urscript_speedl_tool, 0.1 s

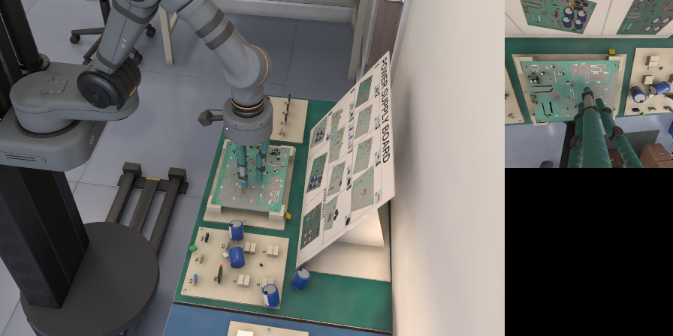R -6 913 827, 1 100 -2, 55 -2 -83, 28. Base. Camera 1775, 0 73 68, 100 0 0

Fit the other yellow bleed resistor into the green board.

speedl(in_tool([0.105, -0.060, 0.002, 0.01, -0.01, -0.71]), a=5)
rq_move(255)
set_base([0.000, 0.000, 0.00])
